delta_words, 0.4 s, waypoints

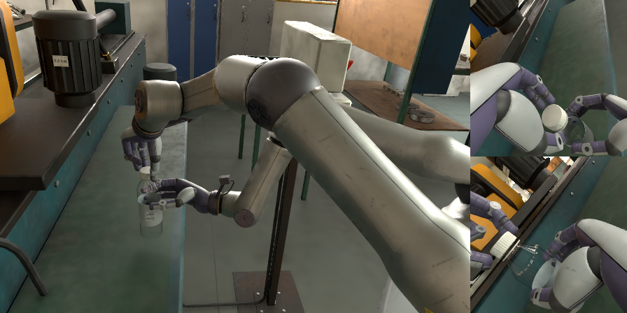R -179 522 770, -87 6 -48, -48 -1 88, 49, tips 19 19 137, 25 84 138, 6 84 138, -15 84 134. L -183 433 764, 3 100 6, 62 2 -78, 47, tips 16 -20 137, 25 -84 138, 5 -84 138, -11 -30 88. Camera 629, 3 45 89, 100 -7 0

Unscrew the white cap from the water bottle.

R right 1 down 8 near 1 tipright 1 close 15t502555477i497467490m500483495r501492499 L right 0 cw 23 close 7t500497500i500502500m500502500r500500500
